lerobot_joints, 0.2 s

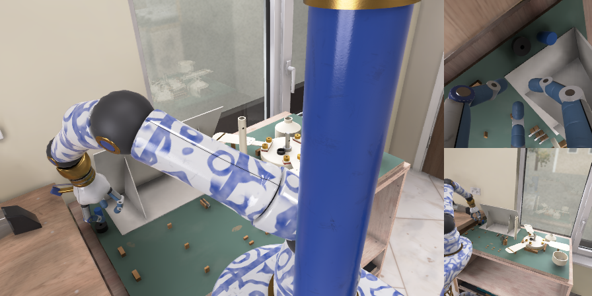R joints -43 55 -28 75 9 49 84, 617 203 122, 19 -21 -96, 43 -86 27, 34, tips 0 -25 146, 22 13 147, -22 13 147. Torso joints 570. Base. Camera -173 320 733, 71 -47 -52, -58 -81 -8
{"j1.pos": -42.8, "j2.pos": 55.4, "j3.pos": -27.8, "j4.pos": 74.6, "j5.pos": 9.1, "j6.pos": 49.0, "j7.pos": 84.0, "grip.pos": 24, "thumb_x.pos": 0.0, "thumb_y.pos": -25.1, "thumb_z.pos": 146.5, "index_x.pos": 21.9, "index_y.pos": 12.6, "index_z.pos": 146.6, "middle_x.pos": -21.5, "middle_y.pos": 12.7, "middle_z.pos": 146.9, "t1.pos": 570.0, "forward.pos": 0.0, "left.pos": 0.0, "turn_left.pos": 0.0}

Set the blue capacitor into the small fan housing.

{"j1.pos": -40.1, "j2.pos": 61.1, "j3.pos": -26.1, "j4.pos": 64.6, "j5.pos": 6.5, "j6.pos": 51.8, "j7.pos": 77.4, "grip.pos": 25, "thumb_x.pos": 0.0, "thumb_y.pos": -25.8, "thumb_z.pos": 146.5, "index_x.pos": 22.5, "index_y.pos": 12.8, "index_z.pos": 146.6, "middle_x.pos": -22.5, "middle_y.pos": 12.6, "middle_z.pos": 146.9, "t1.pos": 570.0, "forward.pos": 0.0, "left.pos": 0.1, "turn_left.pos": 0.0}
